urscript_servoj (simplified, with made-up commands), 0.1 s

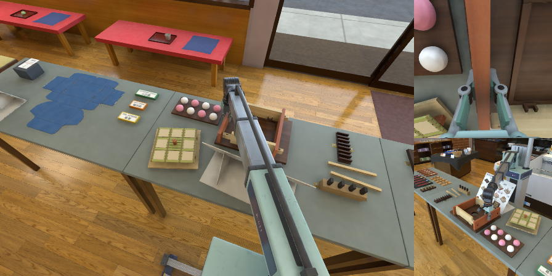R joints -25 83 196 166 0 -83 26, 789 344 63, 0 0 -100, -1 -100 0, 15. Torso joints 704. Base. Camera 26 195 886, 57 20 -79, 33 -94 0
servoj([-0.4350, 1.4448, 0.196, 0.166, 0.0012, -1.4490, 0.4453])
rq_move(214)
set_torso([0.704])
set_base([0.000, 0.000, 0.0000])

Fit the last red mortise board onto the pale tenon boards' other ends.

servoj([-0.4295, 1.4385, 0.195, 0.165, 0.0012, -1.4424, 0.4398])
rq_move(255)
